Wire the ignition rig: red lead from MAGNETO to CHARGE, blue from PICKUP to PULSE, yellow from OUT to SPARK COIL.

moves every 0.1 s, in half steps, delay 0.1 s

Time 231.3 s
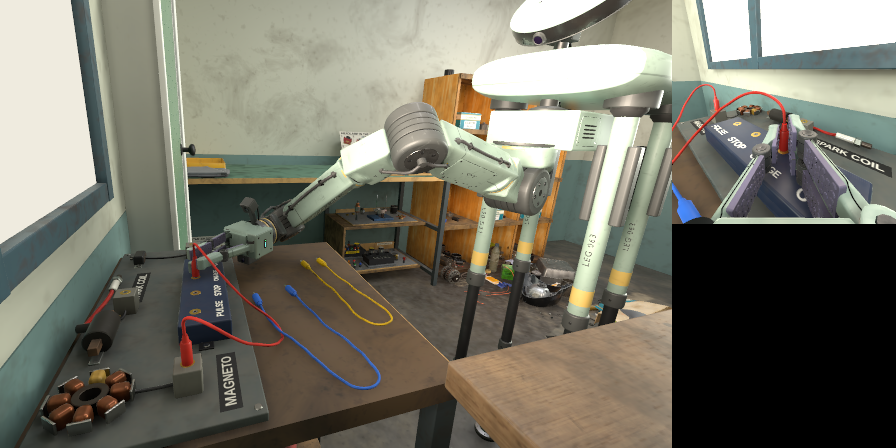C516 R444560394451506413413498549010e534505405

hold
hold
R500518500
R498512499
R498504499
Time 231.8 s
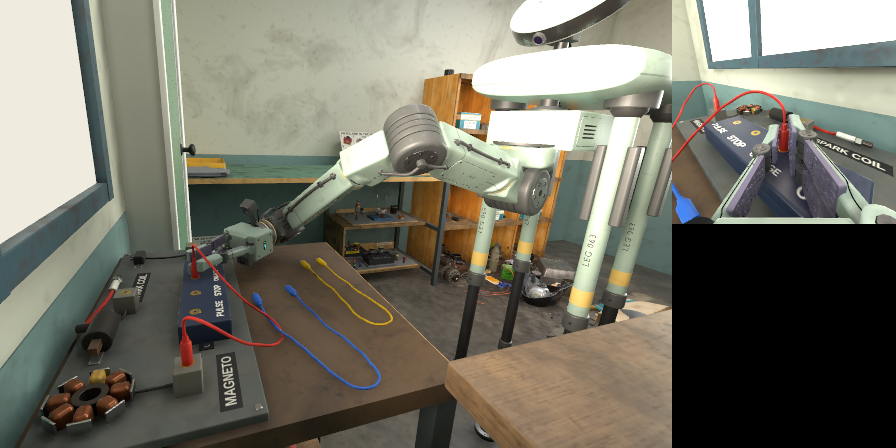C516 R444561394451505413413498549010e534505405

R498498499
hold
hold
hold
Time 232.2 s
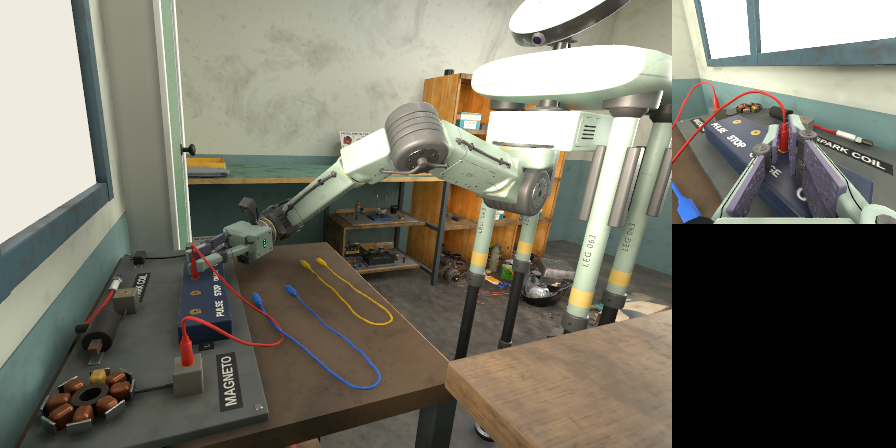C516 R444560394452508413413499549010e535504405

R500500500500500500510
R500502500
hold
hold
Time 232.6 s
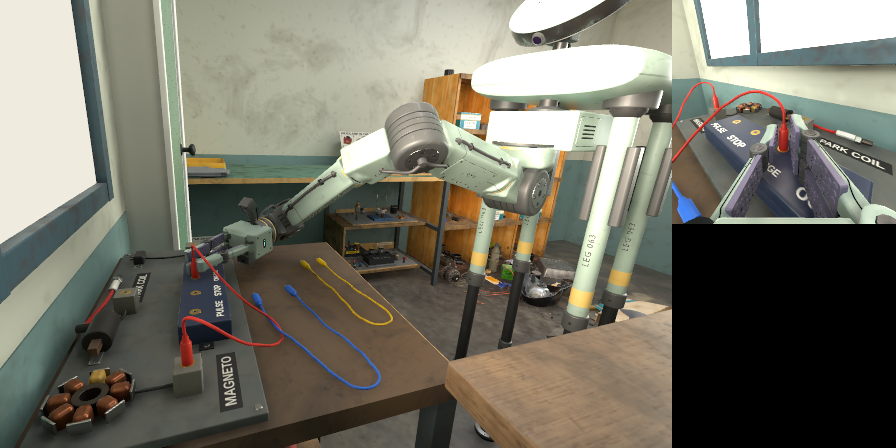C516 R444561394451508413413499549019e535504405

hold
R503496504
R506494510
R515490524503498499500
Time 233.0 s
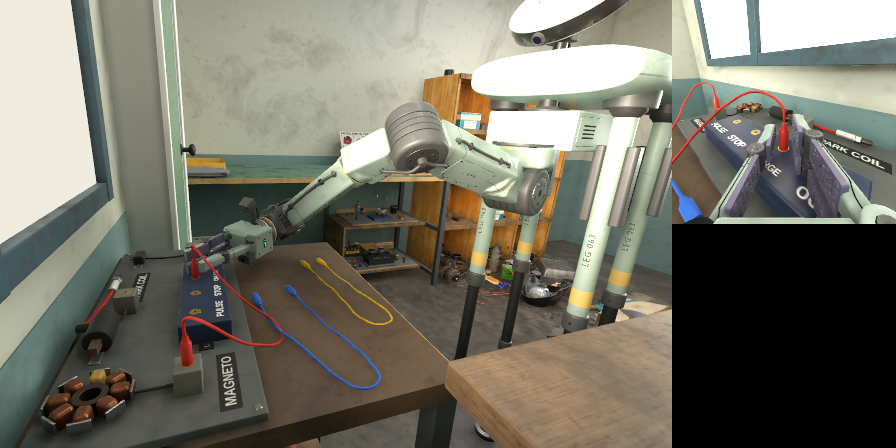C516 R444560394451508413413499549020e535504405

R521486534506496497520
R525478534515490492500
R529470527524482488500
R529462513538474484500
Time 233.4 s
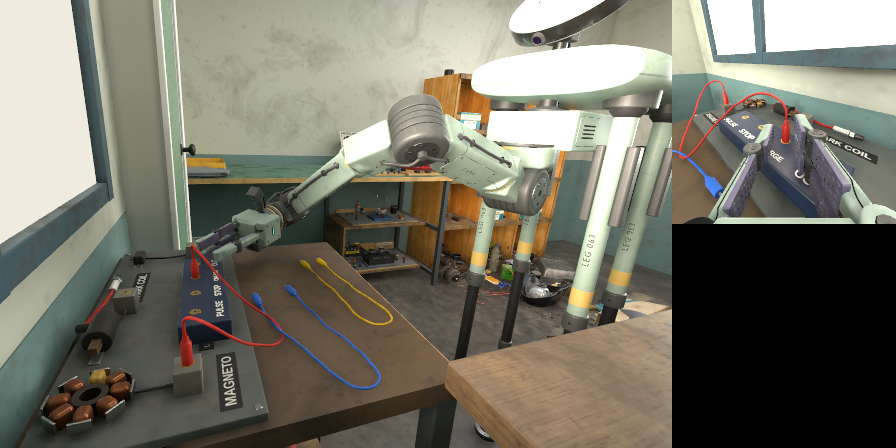C516 R449557401456516412410499544029e536501406

R526460502548470482500
R525464491552468482500
R525474486553466485500
R524492481556466489500
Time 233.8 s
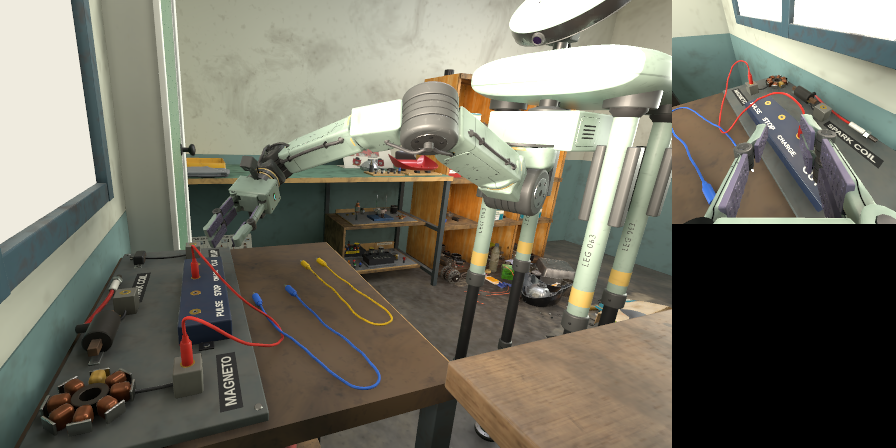C516 R454549401479550416403498524040e540496403

R522506480555466490500
R523514474555466495500
R524518476555466499500
R526520476554466504500
